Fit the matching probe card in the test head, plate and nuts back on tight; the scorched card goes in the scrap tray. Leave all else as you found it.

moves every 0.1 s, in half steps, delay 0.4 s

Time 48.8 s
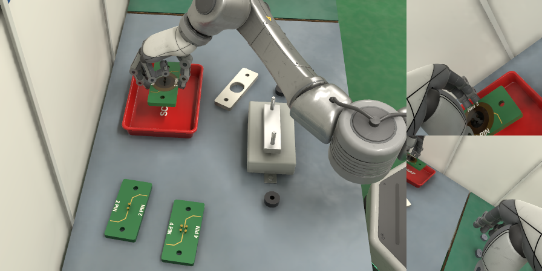C549 R570663531500600500402500522104t509490633i525612635m507613635r489613631e623623607 L479701465499600500600501493051t513484634i525417636m507417635r489453560e562667395

L501506502t500481497
L499524503t500481497i500508499
L498542504t500481497
L499550503t500481497e501524504
L501546502t500481497
L503532501t500481497
L503518501t500481497
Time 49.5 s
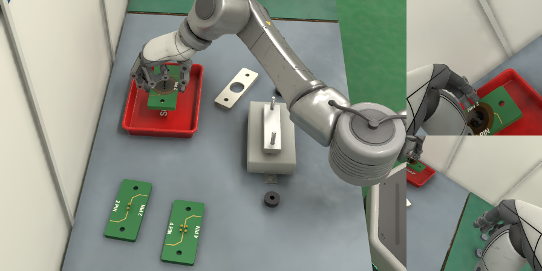C549 R570663531500600500402500522104t509490633i525612635m507613635r489613631e623623607 L479706465499600500600501493051t513484634i526417636m507417636r489453560e562670395

Lt500481497
L503500501t499481497
Lt499481497
Lt499481497
Lt500491499i500504499m500505499
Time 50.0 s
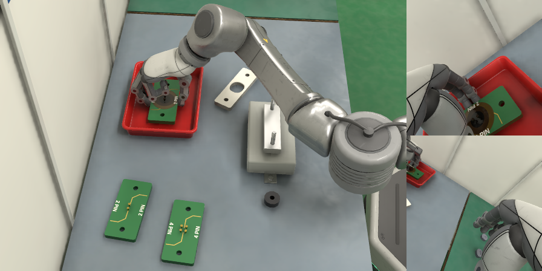C549 R570663531500600500402500522104t509490633i525612635m507613635r489613631e623623607 L479714465499600500600501493051t513484634i526417636m507417636r489453560e563674395

L502498499t500501500i500501500m500501500
Li500499500m500499500
L502496499
L503486501t500499500i500499500m500499500
L503468501t500501500i500499500m500499500
L501452494t499504500i500495500m500495500
L500448486t499507500i500492500m500492500r500502505
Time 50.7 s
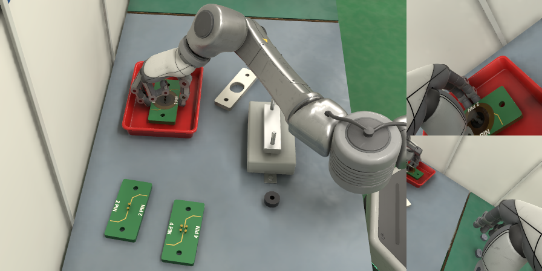C549 R570663531500600500402500522104t509490633i525612635m507613635r489613631e623623607 L478714465499600500600501493054t513486634i526416636m507416636r489453560e563674395

L497454471t499504500r500503507
L492466457500502500500i499496500r500503507
L490482439500504500500r500501506
L486492420500504500500e517490457
L482496403500504500500e520492452
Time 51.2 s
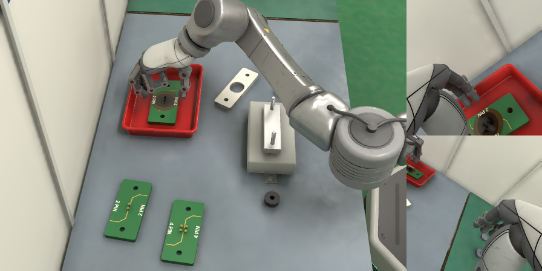C549 R570663531500600500402500522104t509490633i525612635m507613635r489613631e623623607 L478705463499600500600501493065t512491634i526409636m507409636r489455563e563669393

L481496394500506500500r500500501e522492451
L481498392500508500500e521494454
L480500390500506500500e522494458
L479496393500506500500
L479498393500506500500
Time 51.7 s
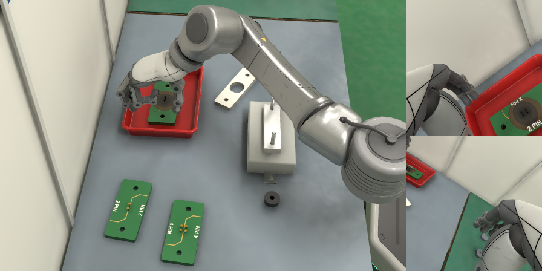C549 R570663531500600500402500522104t509490633i525612635m507613635r489613631e623623607 L474702444499600500599501489068t512492634i525407636m507408636r489456570e568666381

L481496394500506500500
L481498399498504501500
L485504418499504503500
L490512444
L497512468
